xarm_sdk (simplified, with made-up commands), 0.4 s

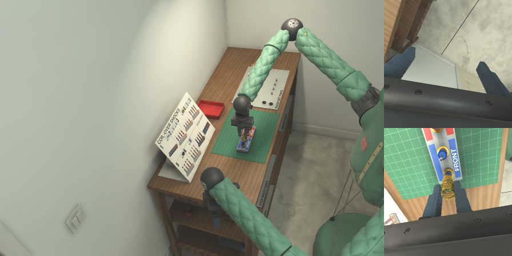R 675 -290 117, 0 0 -100, -94 33 0, 21. L 822 258 230, 0 0 -100, 0 100 0, 110. Base. Camera 755 1018 1395, 10 -73 -67, -99 -3 -12
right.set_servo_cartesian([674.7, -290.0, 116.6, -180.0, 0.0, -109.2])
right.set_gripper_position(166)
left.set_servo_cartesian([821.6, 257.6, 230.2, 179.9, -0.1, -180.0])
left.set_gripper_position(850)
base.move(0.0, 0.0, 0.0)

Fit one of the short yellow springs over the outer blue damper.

right.set_servo_cartesian([674.0, -290.1, 93.0, -179.9, 0.1, -109.2])
right.set_gripper_position(0)
left.set_servo_cartesian([821.3, 257.7, 230.3, 179.9, 0.0, -180.0])
base.move(-0.1, 0.0, 0.0)
